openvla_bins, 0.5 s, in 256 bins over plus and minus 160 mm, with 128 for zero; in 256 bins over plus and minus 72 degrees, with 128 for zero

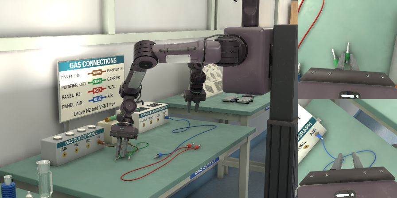R 238 59 2345, -8 82 56, 98 -4 21, 31. L -120 236 1821, -15 96 -22, -93 -6 36, 14. Base. Camera 1307, 0 -98 -17

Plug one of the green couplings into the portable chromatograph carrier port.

128 128 128 128 128 128 73 136 88 138 127 138 130 0 128 128 128
